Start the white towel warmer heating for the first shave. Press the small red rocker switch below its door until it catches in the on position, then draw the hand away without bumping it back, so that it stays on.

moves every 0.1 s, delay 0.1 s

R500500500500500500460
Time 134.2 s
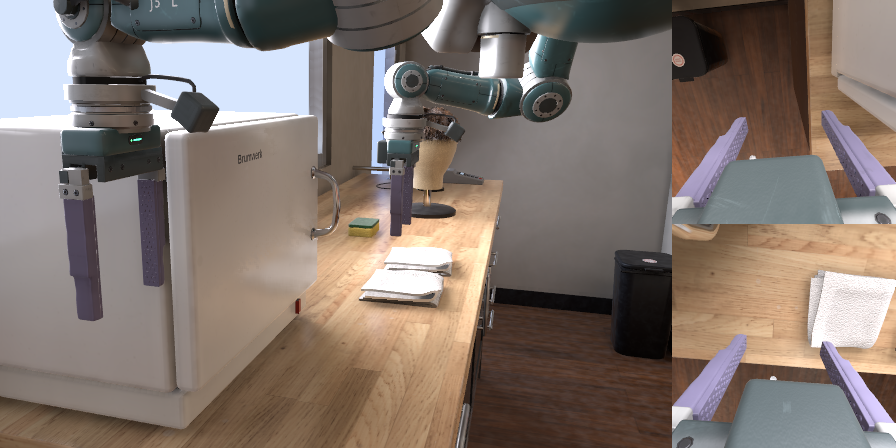C512 R528557500500600500527500596080e583500507 L457545377500600500527500596080e508482356

R496503498500501503460
R490507494501502508460
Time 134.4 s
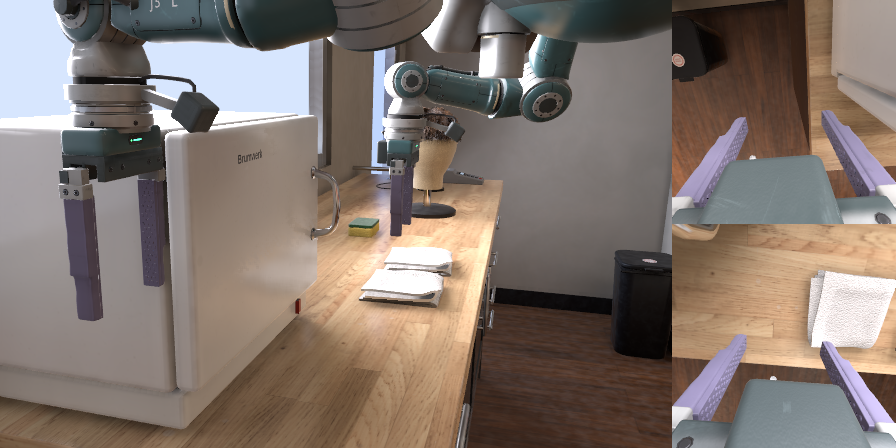C512 R527558500499600500527500596080e583501507 L456545378500600500527500596080e508482356

R485512489502503513500
R480514487502503517500
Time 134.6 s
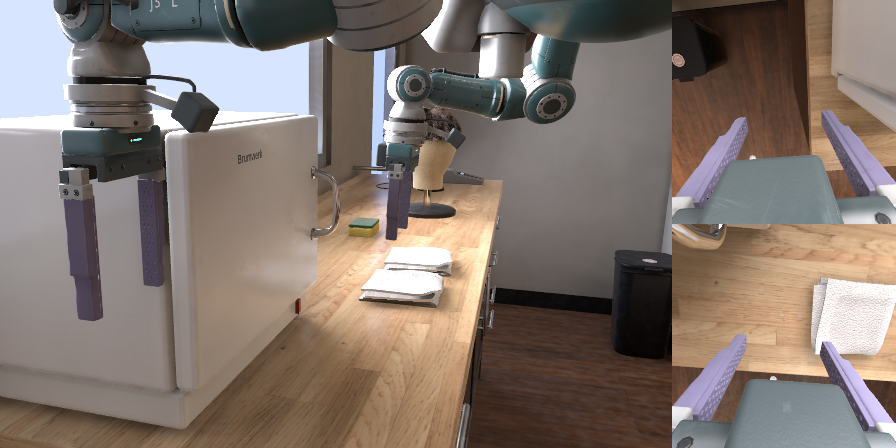C512 R524560498490599502529501596074e586502505 L456545377500600500527500596080e508482356

R479516486502503519460
R479515487502504519460
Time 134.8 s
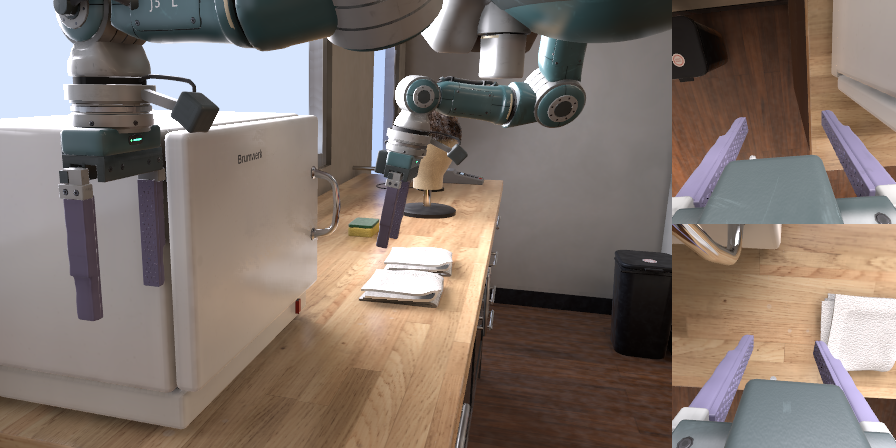C512 R520563495477597503531504595056e589503502 L456545377500600500527500596080e508482356

R479514487502504519460
R478514486502504519460
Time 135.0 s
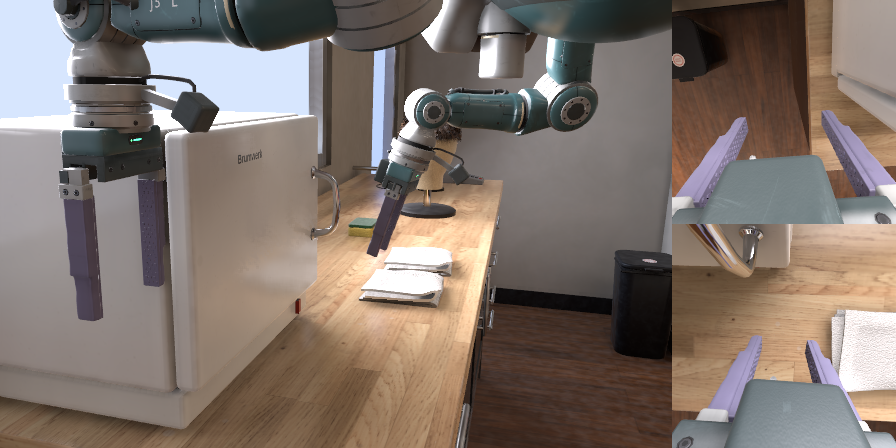C512 R516566492464593505533508594038e592504498 L456545377500600500527500596080e508481356

R479514486502503519462
R479514486502504519500
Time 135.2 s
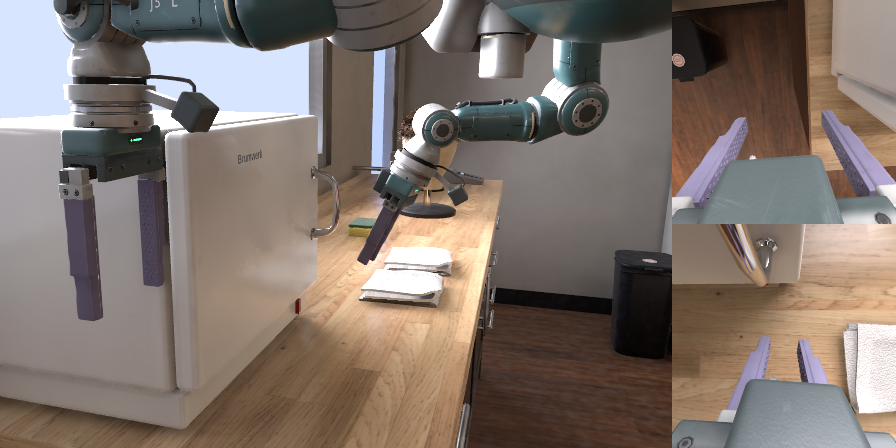C512 R511569489452587507534511593020e594506493 L456545377500600500527500596080e508482356

R479513487502504519500
R479513487502504519500
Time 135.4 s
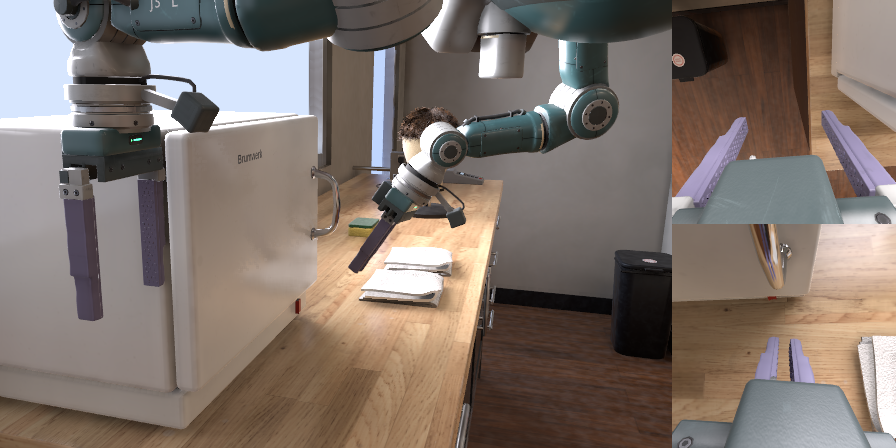C512 R507572487441580510535514592002e595507487 L456545377500600500527500596080e508482356

R482511489502503517500
R487508491502502513500
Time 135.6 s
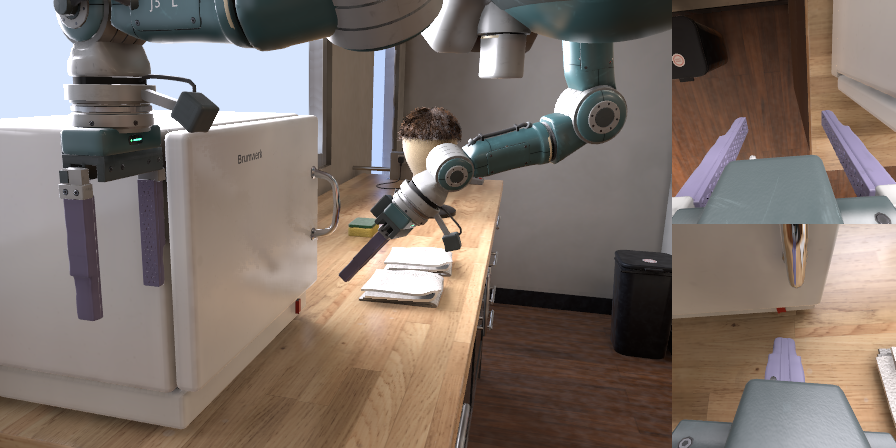C512 R503575484432572513536518592000e594509480 L456545377500600500527500596080e508482356

R492505494501502507500
R497502497500501503500
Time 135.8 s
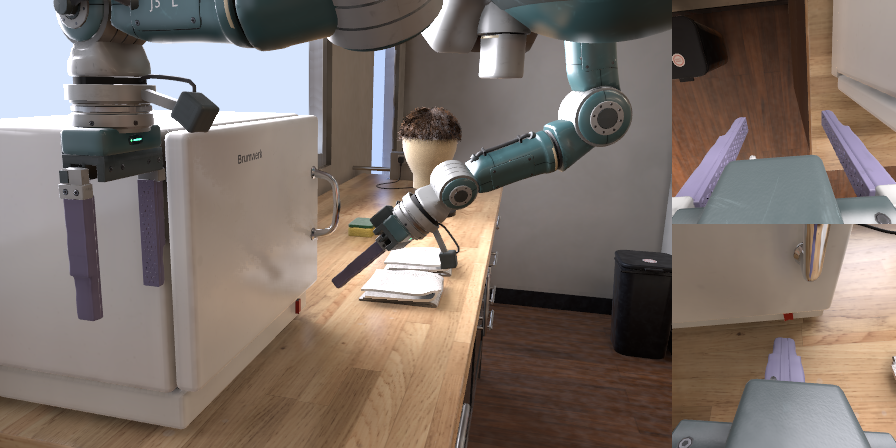C512 R501576483428568514536519591000e593509475 L457545377500600500527500596080e508482356

R499500499
hold
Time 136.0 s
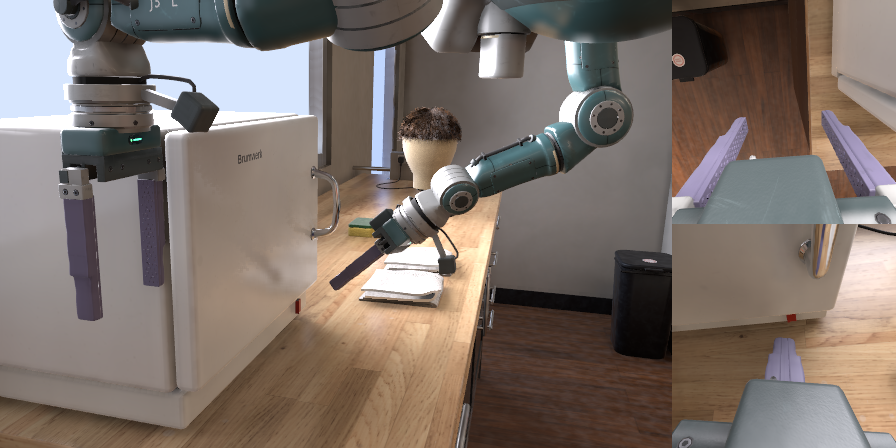C512 R501576482427567514535519591000e593509475 L457545377500600500527500596080e508482356

hold
R491510502
R481520505
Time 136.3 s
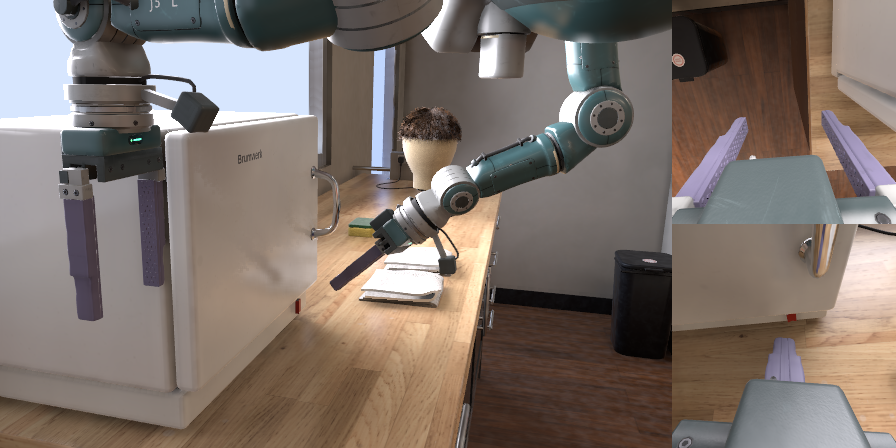C512 R501577482427567514535519591000e591509474 L457545377500600500527500596080e508482356

R475525506
R475525505
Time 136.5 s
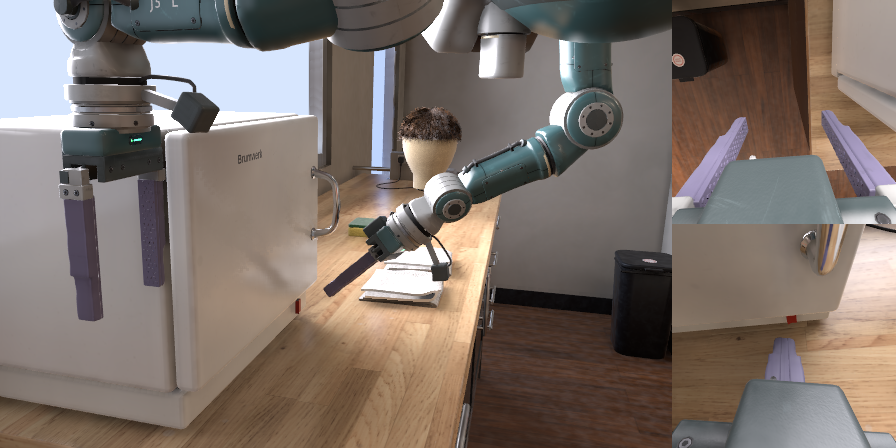C512 R496582483427567514535519591000e583510473 L456545377500600500527500596080e508482356

R480518503
R486510503
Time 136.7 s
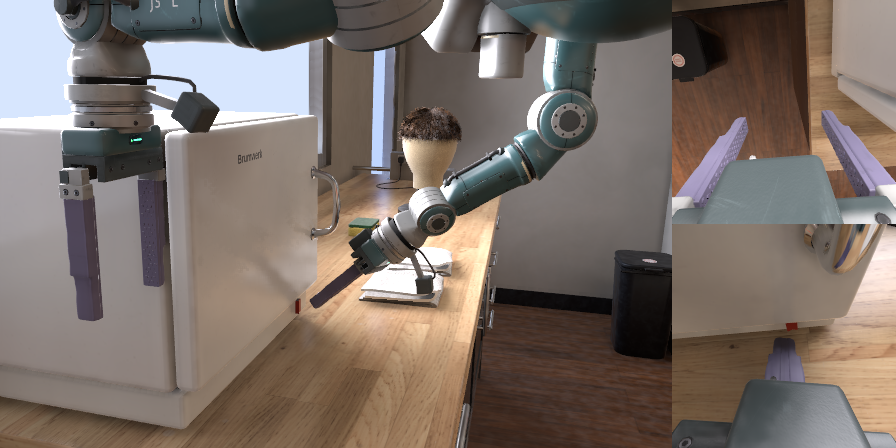C512 R490586484427566514535520591000e575510472 L456545377500600500527500596080e508482356

R491504503
R492502502
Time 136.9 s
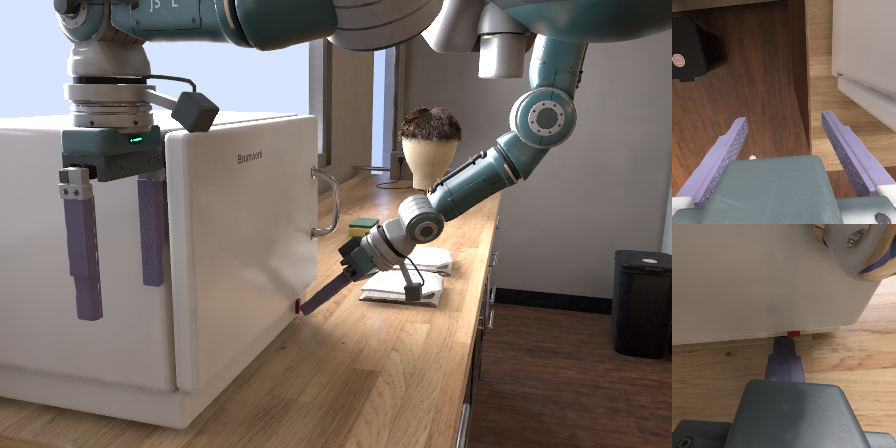C512 R488588485427567514535520591000e571509472 L457545377500600500527500596080e508482356

R492501502
R491500503
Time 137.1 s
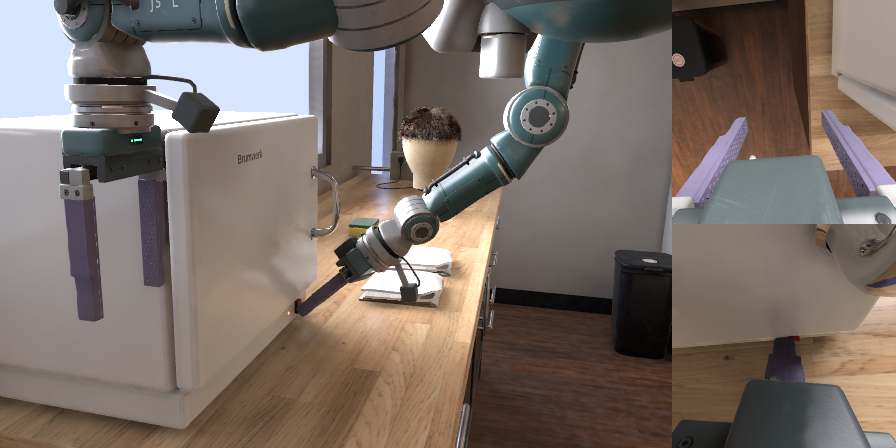C512 R487588485427567514536519591000e571509472 L457546377500600500527500596080e508481356

R498500500500500500510
R498499500500500500505
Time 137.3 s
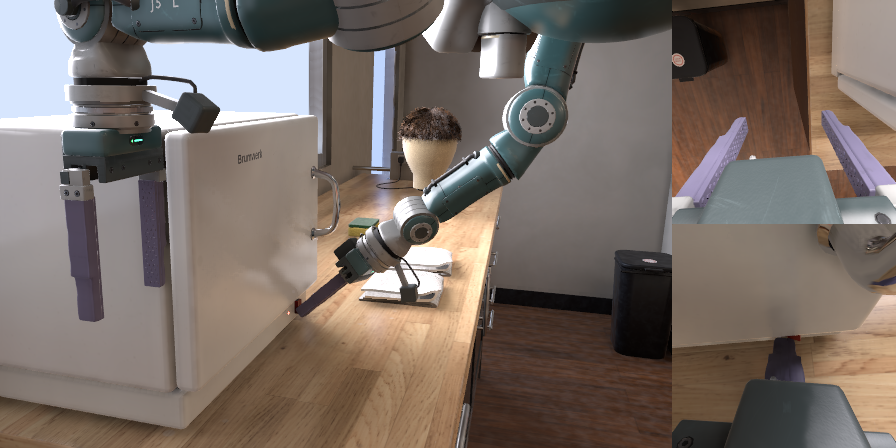C512 R487588485427567514536519591000e570509472 L457545377500600500527500596080e508482356

hold
hold
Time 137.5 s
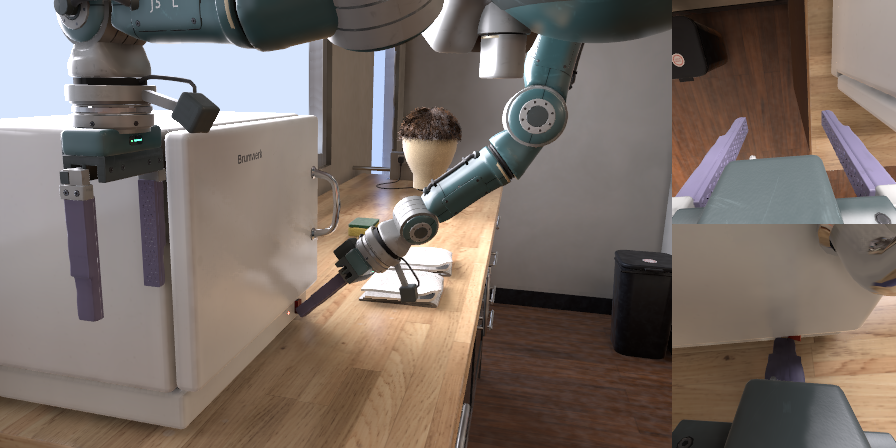C512 R487588484427567514536520591001e570509472 L457545377500600500527500596080e508482356

hold
R500500502
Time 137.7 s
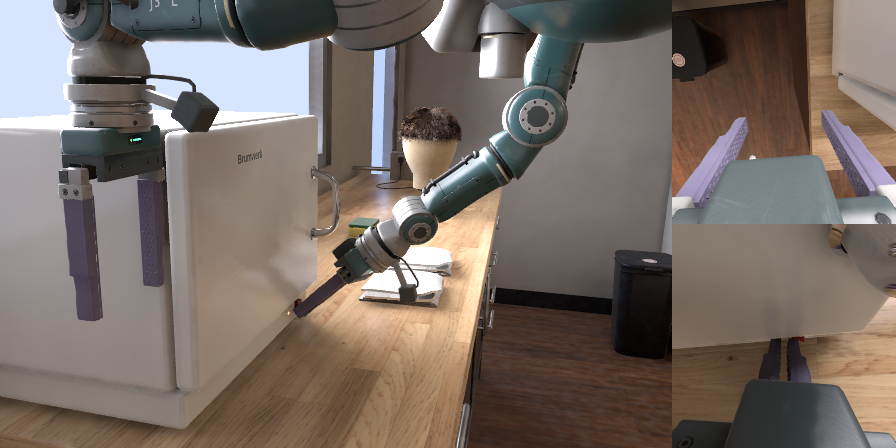C512 R487588485427567514536520591000e570509472 L457545378500600500527500596080e508482356

R502500501
R512499498
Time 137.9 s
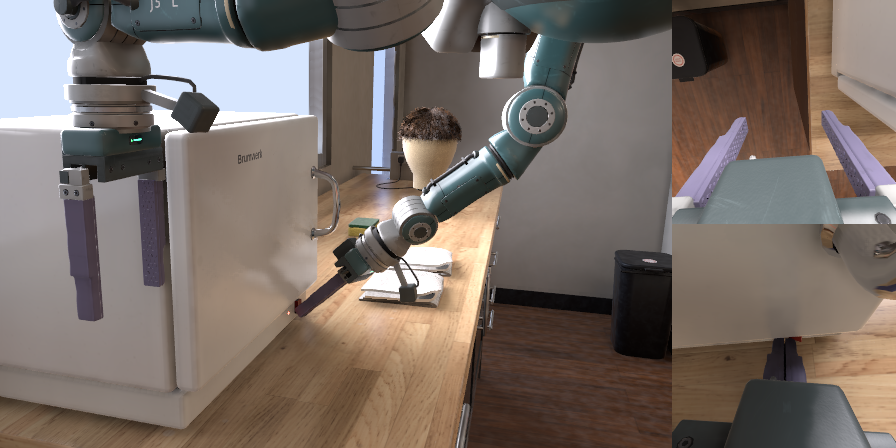C512 R487588485427567514536520591000e571509472 L457545377500600500527500596080e508482356

R524498496
R534493493
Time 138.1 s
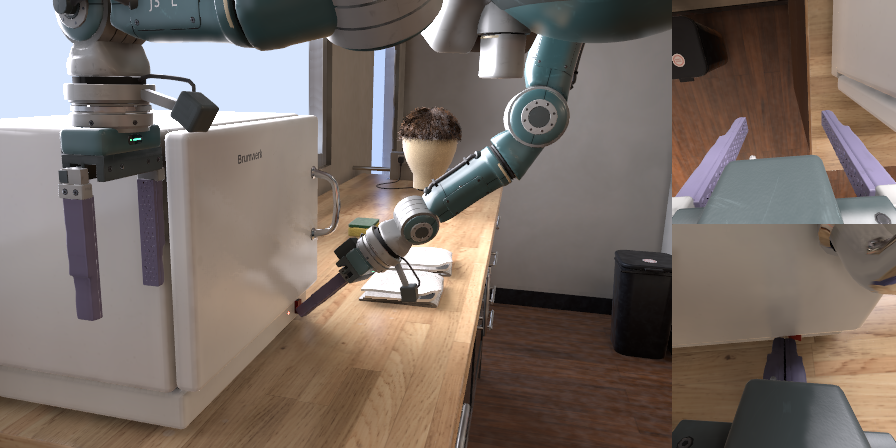C512 R490588484427567514536519591000e576510471 L456545377500600500527500596080e508481356

R535486492500500500540
R536480492500500500540
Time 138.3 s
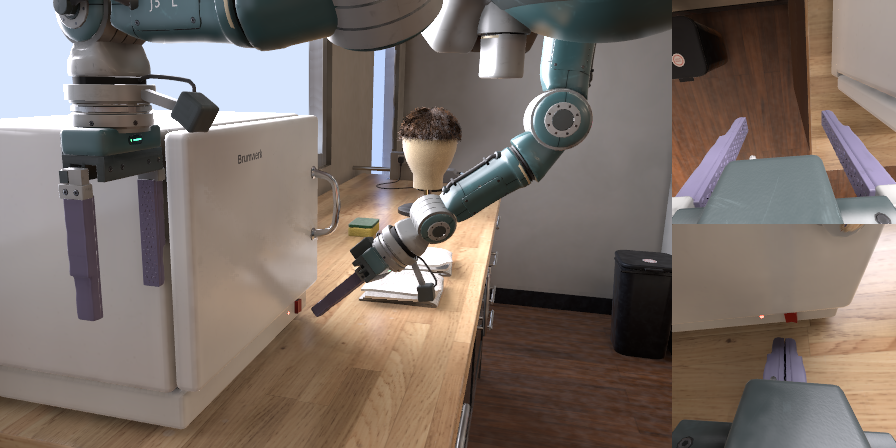C512 R497586483427567514536519591000e586510471 L456545377500600500527500596080e508481356

R534476493500500501540
R530475494500500501540
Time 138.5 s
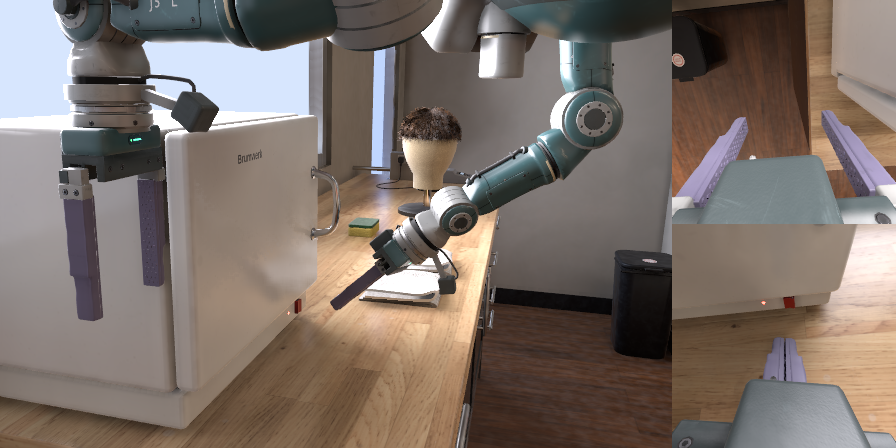C512 R505582481427567514536519591000e596508471 L456545377500600500527500596080e508481356

R524477495500500500540
R517482496500500500540
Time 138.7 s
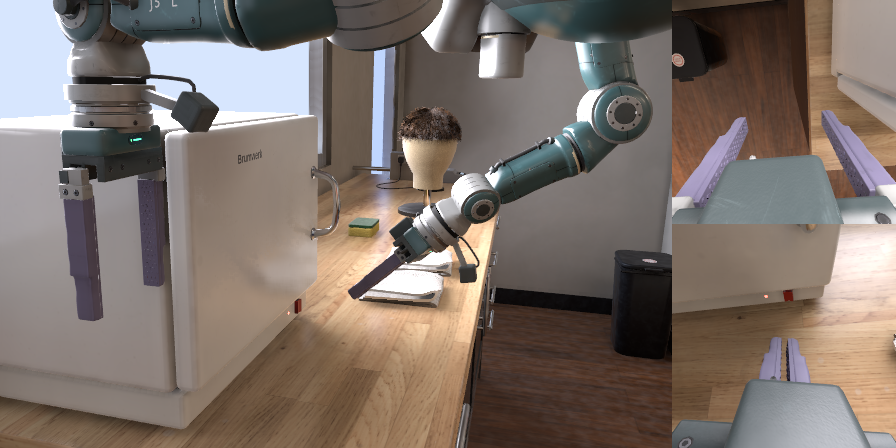C512 R511576480427567514536520591014e603506471 L457545377500600500527500596080e508481356

R510488498500500500540
R504494499500500500540
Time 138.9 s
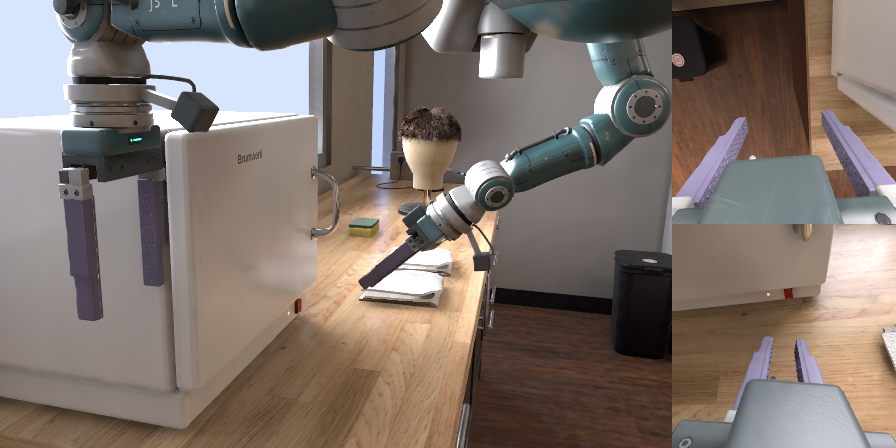C512 R514573479427567514535520591032e606505471 L457545377500600500527500596080e508481356

R501498500500500500540
R500499500500500501534
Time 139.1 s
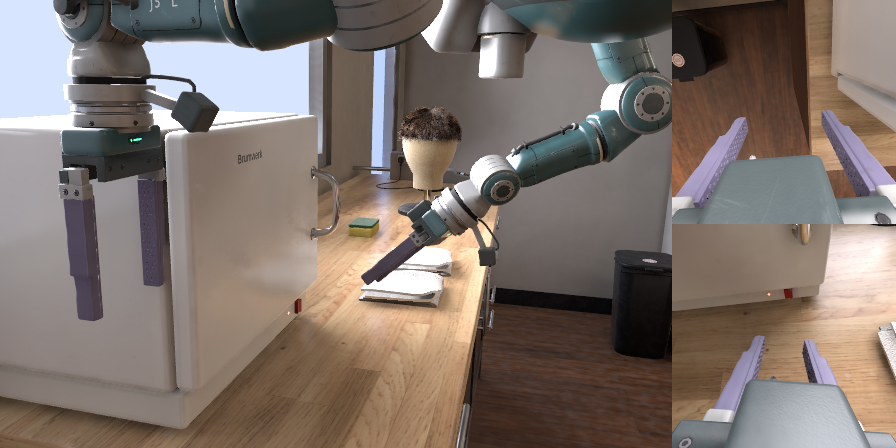C512 R515572479427567514536520591050e607504471 L457545377500600500527500596080e508481356

hold
hold
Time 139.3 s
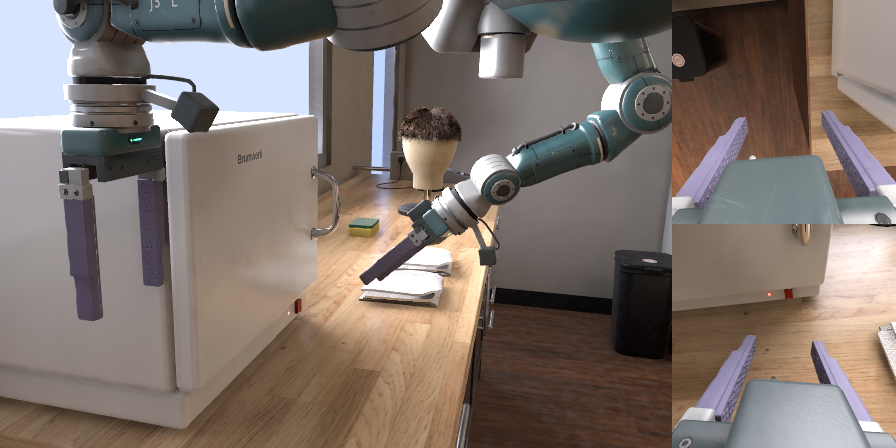C512 R515572479427567514535520591068e607504471 L457545377500600500527500596080e508481356

hold
hold
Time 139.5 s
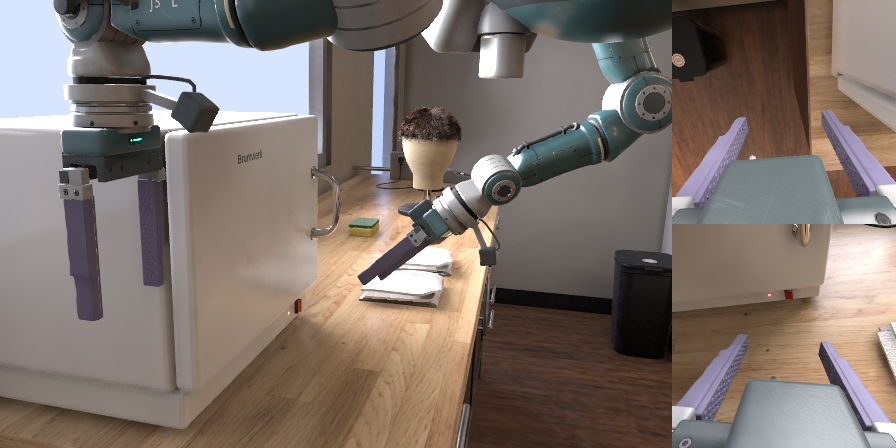C512 R515572479427567514535520591080e607504471 L456545377500600500527500596080e508482356

hold
hold
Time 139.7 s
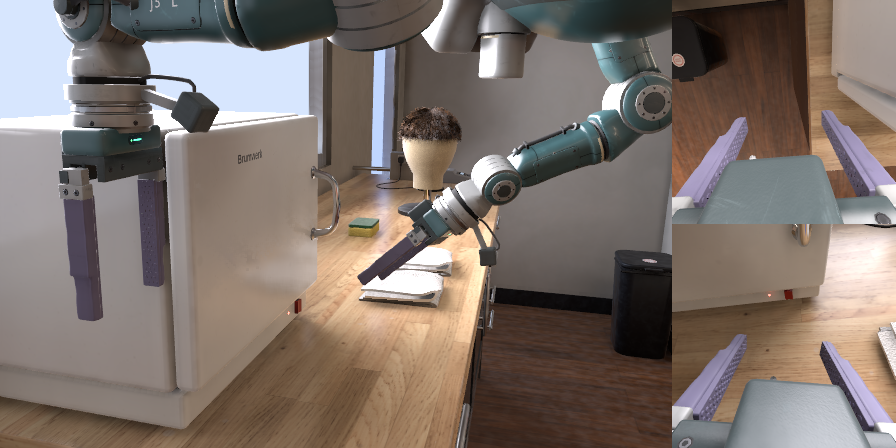C512 R515572479427567514535520591080e607504471 L456545377500600500527500596080e508482356

hold
hold
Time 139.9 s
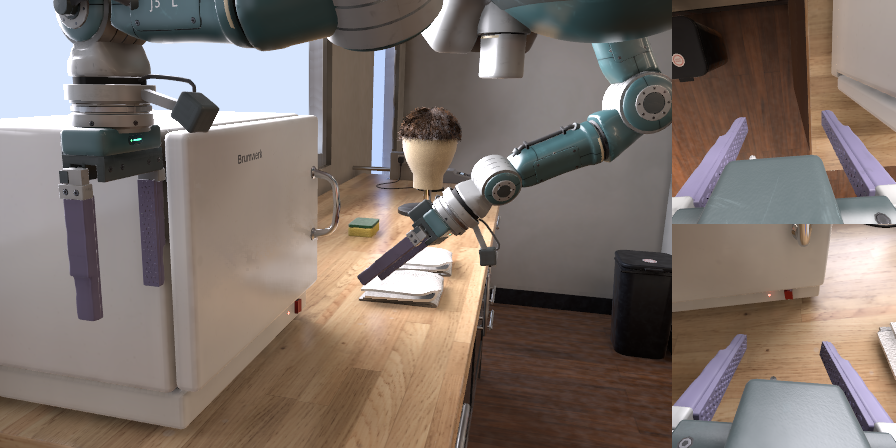C512 R515572479427567514535520591080e607504471 L456545377500600500527500596080e508481356

hold
hold
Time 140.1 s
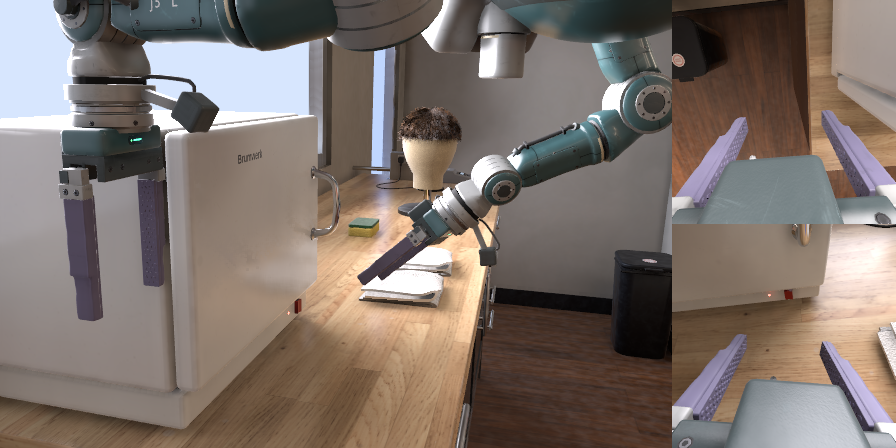C512 R515572479427567514535520591080e607504471 L456545377500600500527500596080e508481356

hold
hold
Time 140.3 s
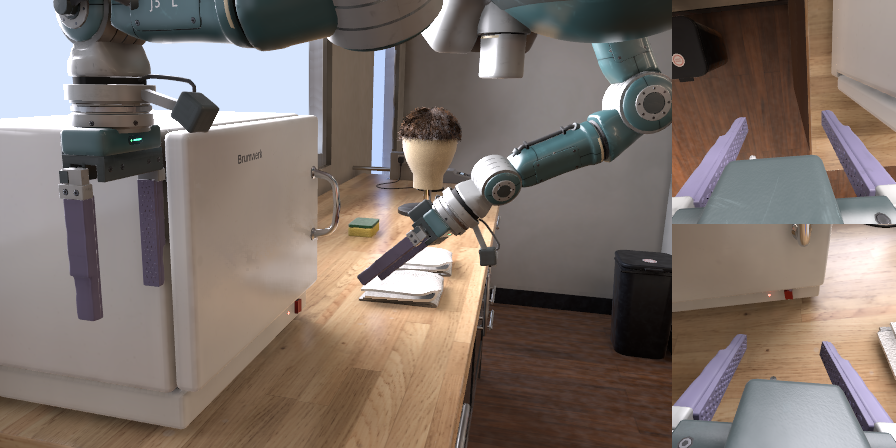C512 R515572479427567514535520591080e607504471 L456545377500600500527500596080e508481356

done
